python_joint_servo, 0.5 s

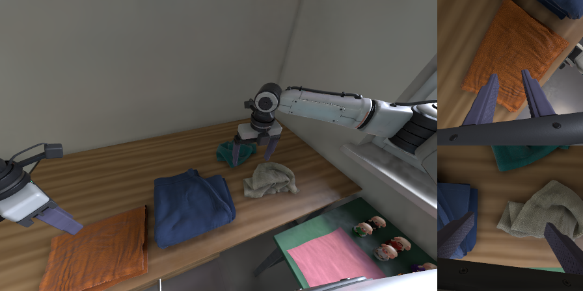R joints 88 45 -89 96 85 -87 52, 504 -221 949, 7 0 -100, 0 -100 0, 120. L joints 109 73 -108 122 94 -87 7, 372 326 972, 0 0 -100, -65 -76 0, 40. Torso joints 393. Base. Head -12 42. Camera 152 -17 1369, 73 -15 -67, -21 -98 0
right.servo_j([1.537, 0.779, -1.560, 1.684, 1.490, -1.517, 0.906])
right.gripper.move(0.120)
left.servo_j([1.894, 1.276, -1.891, 2.121, 1.643, -1.517, 0.122])
left.gripper.move(0.040)
torso.move(0.393)
base.move(0.000, 0.000, 0.000)
head.move(-0.208, 0.732)

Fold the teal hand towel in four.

right.servo_j([1.520, 0.577, -1.534, 1.256, 1.457, -1.481, 0.681])
right.gripper.move(0.123)
head.move(-0.206, 0.731)
